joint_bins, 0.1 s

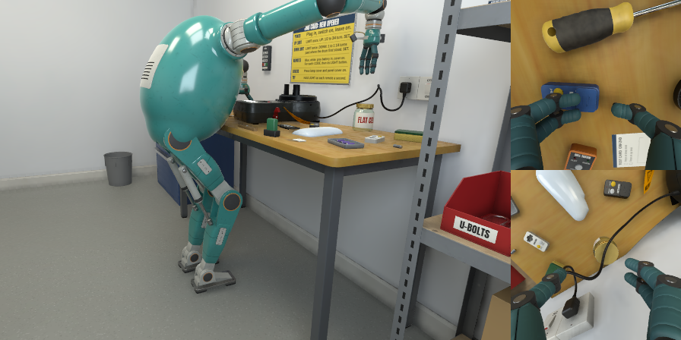R joints 121 91 -85 84 106 -96 -39, 524 -430 992, 0 0 -100, 52 85 0, 84, tips 0 -52 145, 12 50 147, -12 50 147. L joints -40 131 43 131 87 -52 55, 348 291 780, 1 2 -100, -98 21 -1, 38, tips 0 28 130, 12 -27 131, -12 -27 131. Torso joints 391. Base. Camera -532 -1382 936, 49 83 -26, 87 -50 3

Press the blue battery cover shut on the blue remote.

128 128 128 128 128 128 128 171 128 128 128 128 128 128 128 128 128 127 127 126 130 123 130 130 78 128 128 128 128 128 128 128 128 128 128 128 128 128
